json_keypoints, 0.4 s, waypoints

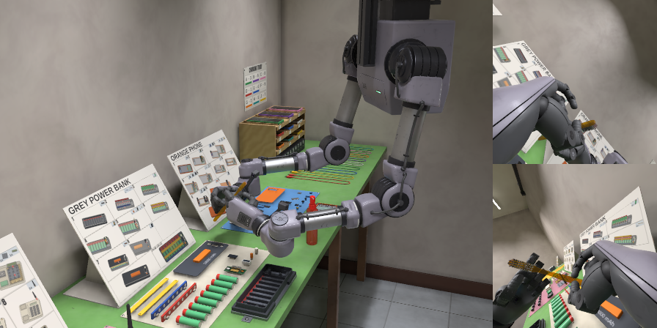R 532 -6 160, 3 98 -21, 95 4 32, 0, tips 14 35 109, 21 53 108, 5 45 63, -12 43 55, -28 41 51. L 492 34 226, 0 -98 18, -95 -5 -31, 11, tips 16 -28 109, 22 -64 110, 5 -43 74, -11 -40 66, -27 -37 59. Base. Camera 622 1469 758, -10 -95 -30, -99 11 -2
{"right": {"points": [528.6, -123.0, 185.0, 522.9, -6.0, 157.0, 541.8, -5.3, 163.3], "thumb": [14.2, 34.8, 108.5], "index": [21.4, 52.7, 108.4], "middle": [5.0, 44.9, 62.9], "ring": [-11.8, 43.4, 55.5], "little": [-27.8, 40.5, 51.0]}, "left": {"points": [492.9, 151.6, 203.8, 477.9, 32.7, 220.8, 506.9, 34.3, 230.2], "thumb": [15.5, -28.4, 108.5], "index": [22.5, -64.4, 109.7], "middle": [5.0, -43.5, 74.2], "ring": [-11.3, -40.3, 65.5], "little": [-27.0, -37.4, 59.3]}, "base": [0.0, 0.0, 0.000]}

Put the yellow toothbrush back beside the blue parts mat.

{"right": {"points": [518.6, -148.6, 185.7, 512.8, -31.7, 157.7, 531.8, -30.9, 164.1], "thumb": [17.0, 44.4, 103.3], "index": [20.5, 45.2, 103.4], "ring": [-11.6, 43.5, 55.5], "little": [-27.5, 39.9, 50.9]}, "left": {"points": [488.8, 159.5, 209.6, 475.4, 39.7, 219.7, 504.2, 41.2, 229.7], "thumb": [15.4, -27.0, 108.7], "index": [22.7, -64.5, 109.7], "middle": [5.0, -43.5, 74.4], "ring": [-11.5, -40.3, 65.2], "little": [-27.5, -38.2, 58.9]}, "base": [-0.1, -0.1, 0.000]}
